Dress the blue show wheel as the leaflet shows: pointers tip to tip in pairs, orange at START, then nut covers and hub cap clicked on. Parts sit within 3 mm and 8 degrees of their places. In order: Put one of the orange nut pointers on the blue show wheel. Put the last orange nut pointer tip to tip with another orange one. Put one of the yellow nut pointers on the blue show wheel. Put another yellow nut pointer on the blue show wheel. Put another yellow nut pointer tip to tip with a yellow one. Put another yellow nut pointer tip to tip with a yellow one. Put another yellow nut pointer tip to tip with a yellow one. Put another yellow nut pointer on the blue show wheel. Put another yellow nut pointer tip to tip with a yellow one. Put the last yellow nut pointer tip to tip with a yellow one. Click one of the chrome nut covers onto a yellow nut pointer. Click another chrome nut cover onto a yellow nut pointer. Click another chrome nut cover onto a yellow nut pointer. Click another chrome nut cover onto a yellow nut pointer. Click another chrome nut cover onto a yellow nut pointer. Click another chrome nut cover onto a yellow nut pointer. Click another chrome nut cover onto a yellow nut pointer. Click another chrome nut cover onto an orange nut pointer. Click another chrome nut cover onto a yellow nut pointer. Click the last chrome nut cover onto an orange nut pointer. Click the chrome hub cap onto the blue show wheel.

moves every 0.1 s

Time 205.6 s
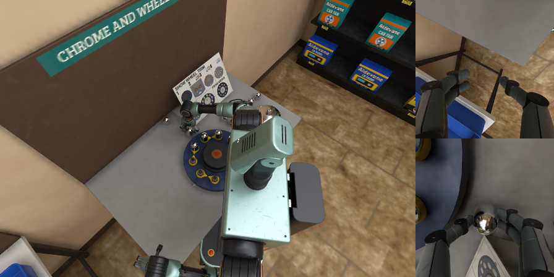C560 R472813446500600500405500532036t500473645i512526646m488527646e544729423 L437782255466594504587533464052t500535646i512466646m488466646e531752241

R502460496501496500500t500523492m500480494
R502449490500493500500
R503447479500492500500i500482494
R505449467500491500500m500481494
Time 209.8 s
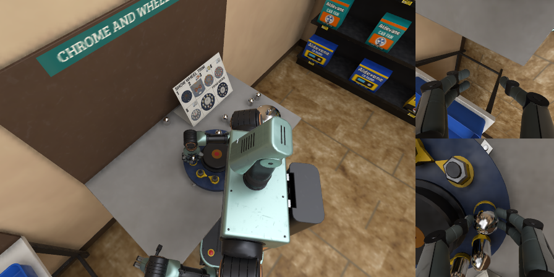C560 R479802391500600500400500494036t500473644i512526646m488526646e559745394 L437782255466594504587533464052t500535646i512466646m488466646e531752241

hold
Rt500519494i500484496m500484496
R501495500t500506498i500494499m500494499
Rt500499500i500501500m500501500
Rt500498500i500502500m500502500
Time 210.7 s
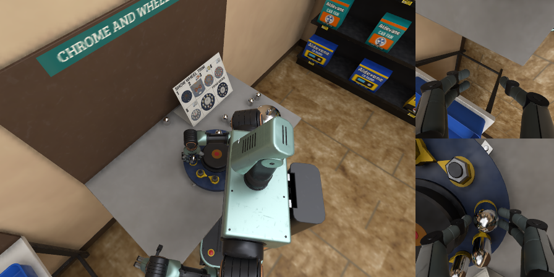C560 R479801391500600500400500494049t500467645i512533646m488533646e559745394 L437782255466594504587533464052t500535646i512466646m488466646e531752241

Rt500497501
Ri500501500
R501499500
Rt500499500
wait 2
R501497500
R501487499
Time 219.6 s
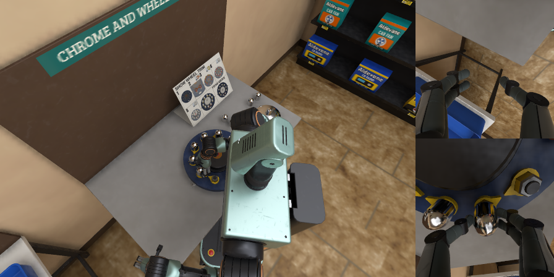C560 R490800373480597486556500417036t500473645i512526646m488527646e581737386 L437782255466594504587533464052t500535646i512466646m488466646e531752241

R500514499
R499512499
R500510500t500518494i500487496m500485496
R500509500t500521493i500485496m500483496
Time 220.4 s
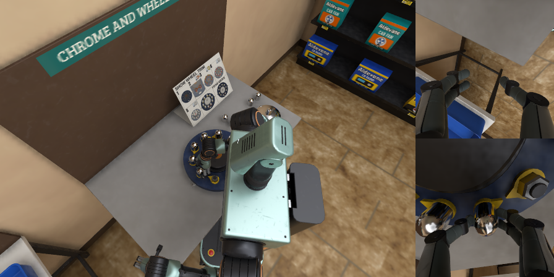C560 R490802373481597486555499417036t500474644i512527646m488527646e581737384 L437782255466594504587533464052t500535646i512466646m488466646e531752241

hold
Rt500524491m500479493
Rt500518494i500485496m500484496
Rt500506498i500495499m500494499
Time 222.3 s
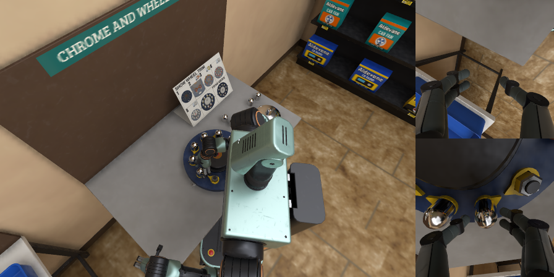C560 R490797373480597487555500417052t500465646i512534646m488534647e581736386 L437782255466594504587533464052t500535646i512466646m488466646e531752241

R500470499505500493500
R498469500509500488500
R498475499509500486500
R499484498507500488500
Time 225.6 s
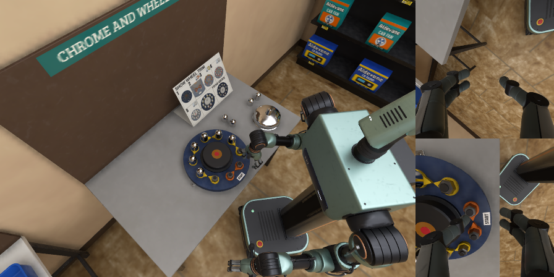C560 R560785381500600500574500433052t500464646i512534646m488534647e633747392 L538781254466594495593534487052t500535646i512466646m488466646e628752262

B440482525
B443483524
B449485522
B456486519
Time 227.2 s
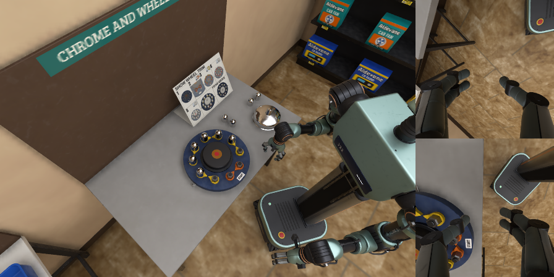C560 R587786393500600500579501439053t500464646i512534646m488534647e661747416 L581782261466594492594533497052t500535646i512466646m488466646e674752281

R479501529500508500500
R477501532499510500500
R476501534499511500500
R475501536500511500500
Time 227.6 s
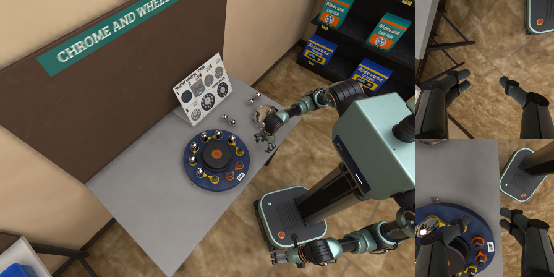C560 R577787407500600500570500428053t500464646i512534646m488534647e645737447 L581782262467594491594533497052t500535646i512466646m488466646e674752281

R472501538500512500500
R469501542500513500500
R466501547500514501500
R464501550500515501500
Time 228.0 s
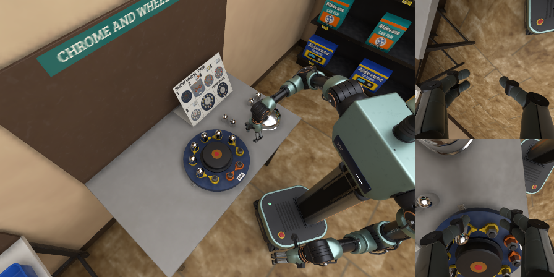C560 R563787426500600500554500416053t500464646i512534646m488534647e630717467 L581782262467594491594533497052t500535646i512466646m488466646e674752281

R462501553500516500500
R462501552500516500500
R462501551500516501500
R463502551500516501500
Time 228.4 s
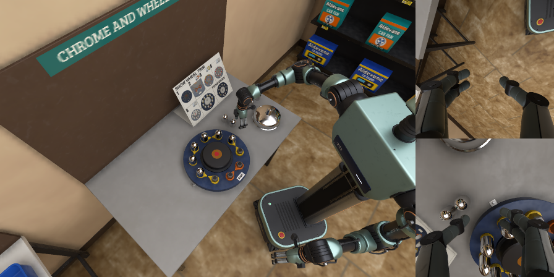C560 R546788449500600499532499405053t500464646i512534646m488534647e621710470 L581782262467594491594533497052t500535646i512466646m488466646e674752281

R463504551501516501500
R465507549501515501500
R470511542501513500500
R479513529501510500500
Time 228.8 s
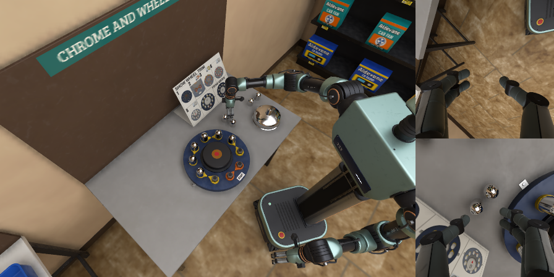C560 R531792469500600499511499401053t500464646i512534646m488534647e610718462 L581782262467594491594533497052t500535646i512466646m488466646e674752281

R489516515501506500500
R496514506502503501500
R500507501
R502501499
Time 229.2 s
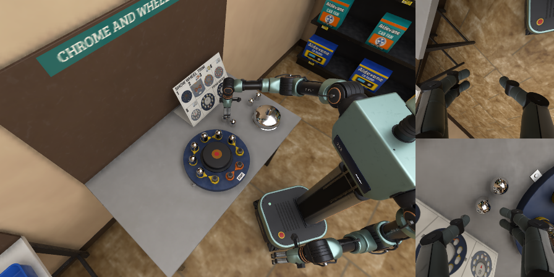C560 R529797472500600500506500400053t500464646i512534646m488534647e606722457 L581782262467594491594533497052t500535646i512466646m488466646e674752281

hold
R501499499500500500500
hold
hold
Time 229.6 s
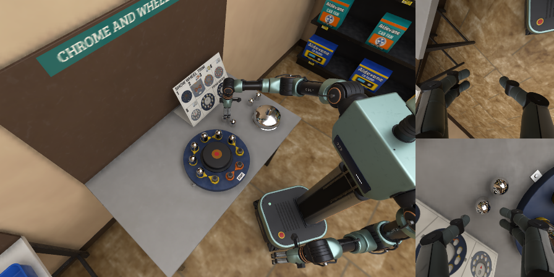C560 R529797472500600500506500400053t500464646i512534646m488534647e606722457 L581782262467594491594533497052t500535646i512466646m488466646e674752281

hold
hold
R502497499
hold
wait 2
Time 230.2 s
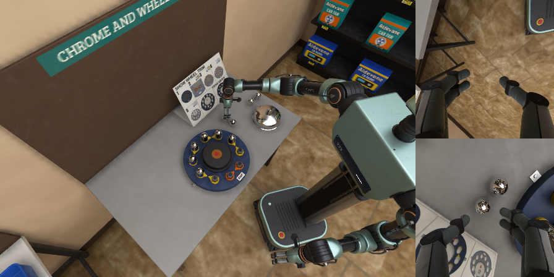C560 R529797472500600500506500400053t500464646i512534646m488534647e606722458 L581782262467594491594533497052t500535646i512466646m488466646e674752281

R501509502
R501519503
R501526502
R501528502
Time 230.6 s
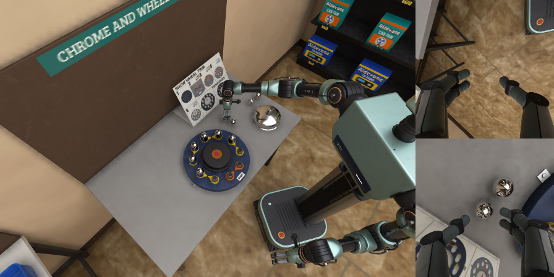C560 R529804473500600500506500400053t500464646i512534646m488534647e604724454 L581782262467594491594533497052t500535646i512466646m488466646e674752281

R501525500
R501520499
R501512500
R501506500t500504500i500496500m500496500
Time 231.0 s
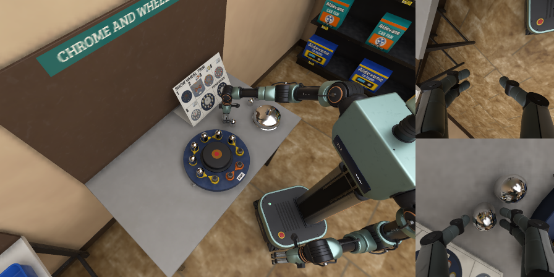C560 R529813473500600500506500400053t500464646i512534646m488534647e600727449 L581782262467594491594533497052t500535646i512466646m488466646e674752281

R501502500t500508500i500493500m500493500
Rt500507499i500495500m500494499
R501499499t500503500i500498500m500497500
Rt500505500i500495500m500495500
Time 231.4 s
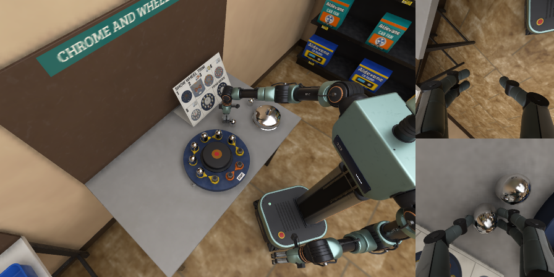C560 R529814473500600500506500400039t500472646i512528647m488528647e599727448 L581782262467594491594533497052t500535646i512466646m488466646e674752281

Rt500500501
Rt500499500i500499500m500499500
Rt500511497i500494498m500493498
Rt500522492i500487496m500487496
Rt500526490i500483495m500482494
R501496499t500523491
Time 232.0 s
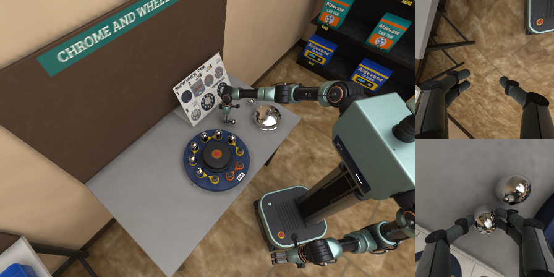C560 R529814473500600500506500400035t500474645i512527646m488526646e599727448 L581782262467594491594533497052t500535646i512466646m488466646e674752281

R501486499501499501500t500522492i500482495
R501473498501498502500
R501460492502496503500i500483495m500482495
R500451485503495504500t500521493
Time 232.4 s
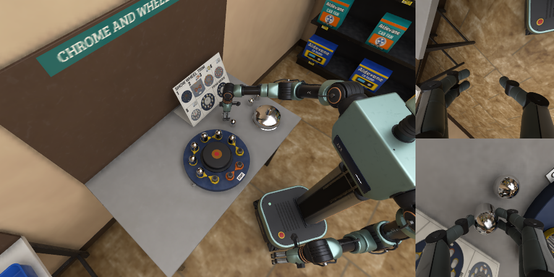C560 R529805472497600502509502400035t500474645i512527646m488526646e606725454 L581782262467594491594533497052t500535646i512466646m488466646e674752281

R497453471503493505500m500483495
R494459456502493505500
R492469445501493504500
R491480441501492504500
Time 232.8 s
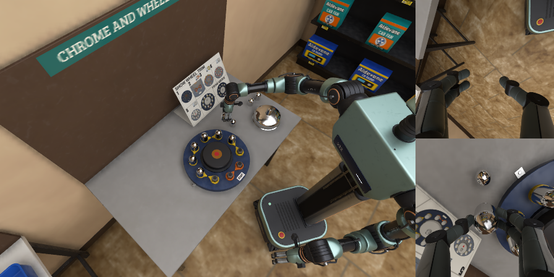C560 R526788456490599505519507402035t500474645i512527646m488526646e611722460 L581782262467594491594533497052t500535646i512466646m488466646e674752281

R490488435500492504500
R491495436500492503500
R491498437499492502500
R490498437498492501500
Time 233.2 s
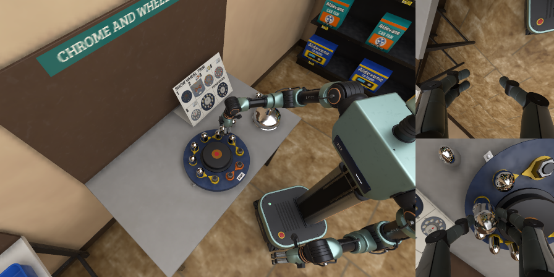C560 R522785428485599504530508405035t500474645i512527646m488526646e608735444 L581782262467594491594533497052t500535646i512466646m488466646e674752281

R489498434498492499500
R489499434499492498500
R490499436499493497500
R490499437499493496500
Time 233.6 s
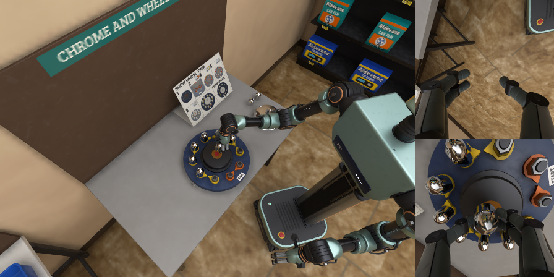C560 R516785400487599500541505409035t500474645i512527646m488526646e600743417 L581782261467594491594533497052t500535646i512466646m488466646e674752281

R490500438500492495500
R490502437500492494500
R491504442501493494500t500520493i500484495
R492506449501494495500
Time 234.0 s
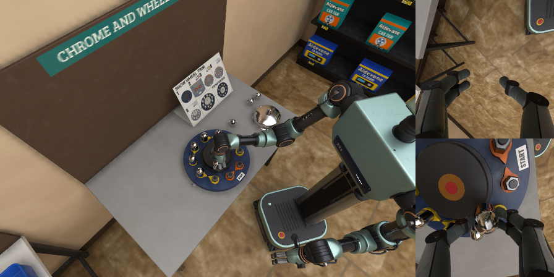C560 R512786374496600499552501414035t500474645i512527646m488526646e591740392 L581782261467594491594533497052t500535646i512466646m488466646e674752281

R495510465501496496500
R498514483500498498500
R501511495
hold
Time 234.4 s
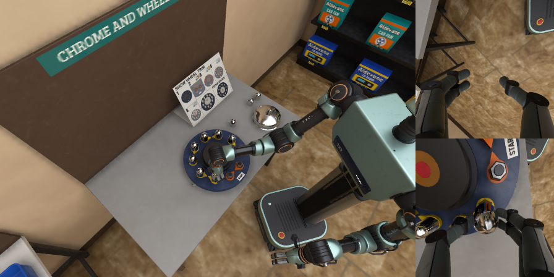C560 R510791364500600500555500417035t500474645i512527646m488526646e587736385 L581782261467594491594533497052t500535646i512466646m488466646e674752281

R501500501
hold
hold
hold
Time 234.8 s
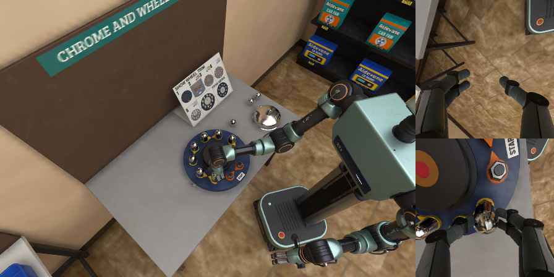C560 R510792364500600500555500417035t500474645i512527646m488526646e587736385 L581782261467594491594533497052t500535646i512466646m488466646e674752281

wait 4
R501499501
hold
R501499501
hold
hold
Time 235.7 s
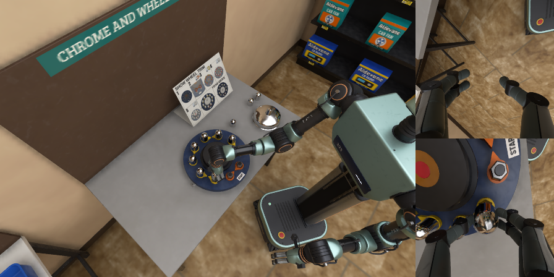C560 R510792364500600500555500416035t500474645i512527646m488526646e587736385 L581782261467594491594533497052t500535646i512466646m488466646e674752281

R501507500
R501515500
R501517501
R500513501
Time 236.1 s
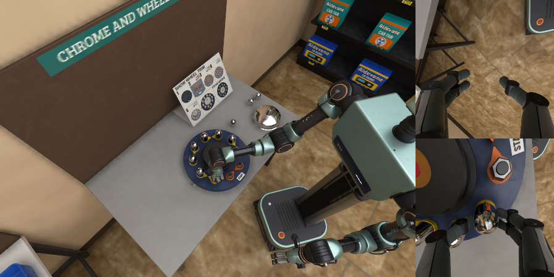C560 R510798364500600500555500416035t500474645i512527646m488526646e587736385 L581782261467594491594533497052t500535646i512466646m488466646e674752281

R500512500
R501514501
R501514501
R501512501
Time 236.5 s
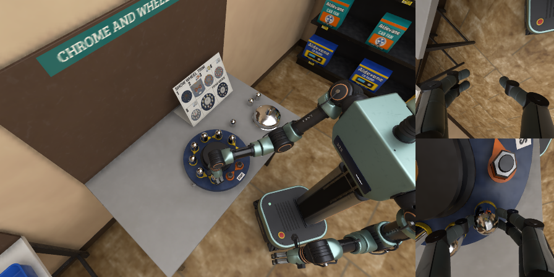C560 R510802364500600500555500416035t500474645i512526646m488526646e586735385 L581782261466594491594533497052t500535646i512466646m488466646e674752281

R502511501
hold
R501502502t500522492i500483496m500483495
R502495502
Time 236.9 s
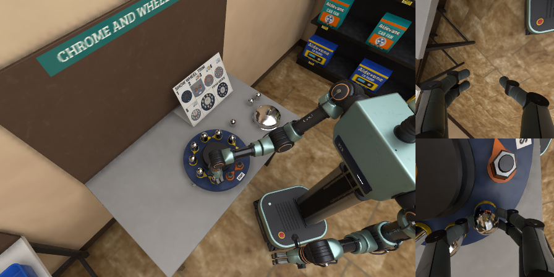C560 R510802364500600500555500416035t500474645i512527646m488526646e586735385 L581782261467594492594533497052t500535646i512466646m488466646e674752281

R502494502
hold
hold
hold
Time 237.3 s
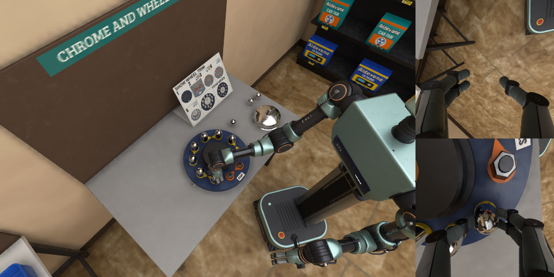C560 R510802364500600500555500416035t500474645i512527646m488527646e587736385 L581782261467594491594533497052t500535646i512466646m488466646e674752281

Rt500517495i500487497m500486497
R501495501t500506499i500495499m500495499
Rt500499500i500501500m500501500
Rt500498500i500502500m500502500
Rt500497500i500503500m500503500
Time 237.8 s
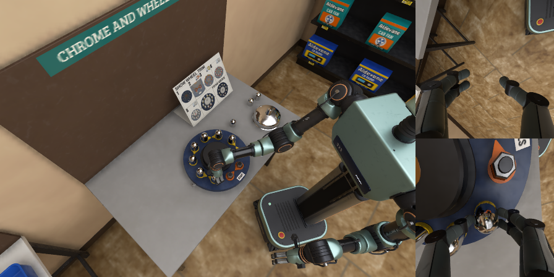C560 R510801364500600500555500416040t500472645i512529647m488530647e587736385 L581782261467594491594533497052t500535646i512466646m488466646e675752281

R501497501500499500500t500496500i500504500m500503500
Rt500494500i500505500m500506500
Rt500494500
Rm500503500
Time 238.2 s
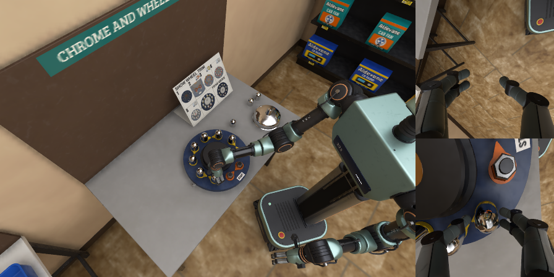C560 R510801364500600500556500417051t500466645i512534647m488535647e587735385 L581782261467594491594533497052t500535646i512466646m488466646e674752281

hold
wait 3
R501498500
R501496500
R501487500
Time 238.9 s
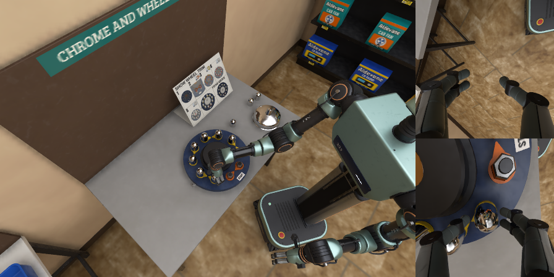C560 R510801364500600500556500417053t500465645i512534647m488535647e587736385 L581782261467594491594533497052t500535646i512466646m488466646e674752281

R502475502500501500500
R504460509500503500500
R507453519500505500500
R513459535500506500500
